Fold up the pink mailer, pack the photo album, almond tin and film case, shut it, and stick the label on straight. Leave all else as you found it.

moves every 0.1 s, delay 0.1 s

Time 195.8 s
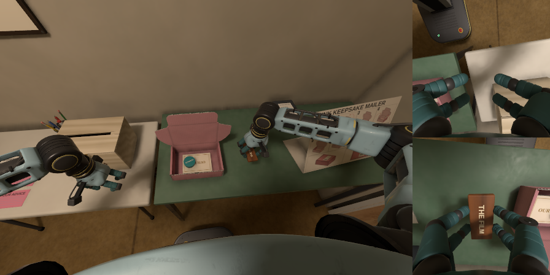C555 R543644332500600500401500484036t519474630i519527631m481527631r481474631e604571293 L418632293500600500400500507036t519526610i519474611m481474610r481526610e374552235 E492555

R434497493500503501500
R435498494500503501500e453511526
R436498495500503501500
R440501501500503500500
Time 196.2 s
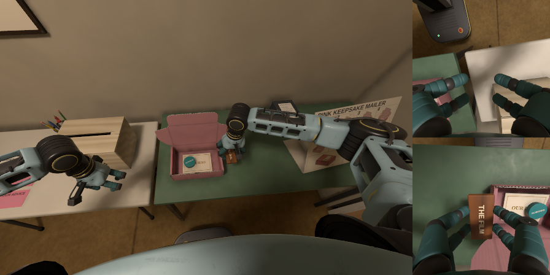C555 R521643330500600500401500487036t519474630i519527631m481527631r481474631e588575301 L418632293500600500400500507036t519526610i519474611m481474610r481526610e374552235 E492555

R444504506
R455509509501502501500
R466511509
R481509506
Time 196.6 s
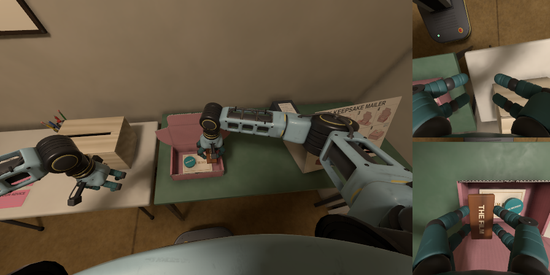C555 R503645332501600499401501490036t519474630i519527631m481527631r481474631e572578306 L418633293500600500400500507036t519526610i519474611m481474610r481526610e374552235 E492555

R492505502
hold
hold
hold
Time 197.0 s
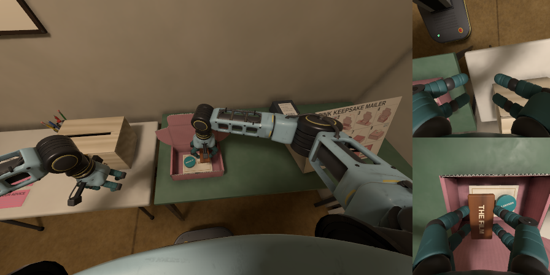C555 R499647333500600500400500490036t519474630i519527631m481527631r481474631e570579306 L418632293500600500400500507036t519526610i519474611m481474610r481526610e374552235 E492555

hold
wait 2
R502500500
R503500500
hold
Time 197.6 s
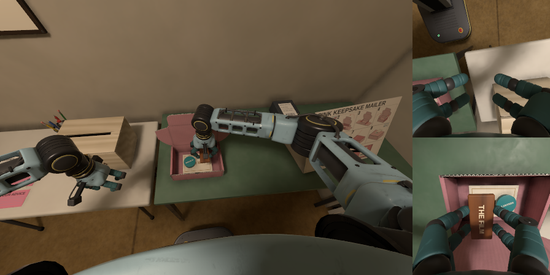C555 R499647333500600500400500490036t519474630i519527631m481527631r481474631e570579306 L418632293500600500400500507036t519526610i519474611m481474610r481526610e374552235 E492555

hold
R501499499
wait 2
R501513499
R501528499
R502540498
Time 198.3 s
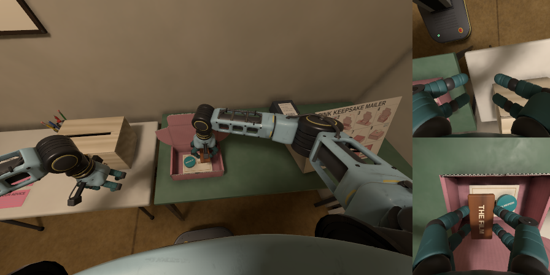C555 R499649333500600500400500490036t519474630i519527631m481527631r481474631e569580305 L418632293500600500400500507036t519526610i519474611m481474610r481526610e374552235 E492555

R501542498
R501537499
R501529499
R501521499
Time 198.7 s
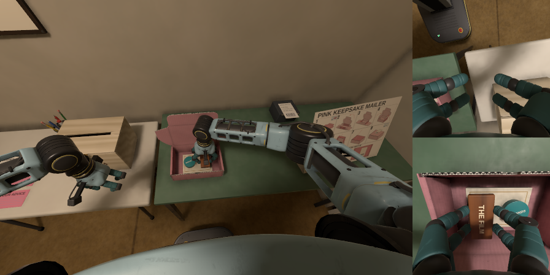C555 R499661333500600499400500490036t519474630i519527631m481527631r481474631e567584303 L418632293500600500400500507036t519526610i519474611m481474610r481526610e374552235 E492555

R501514499i500479493
R501508499
hold
hold
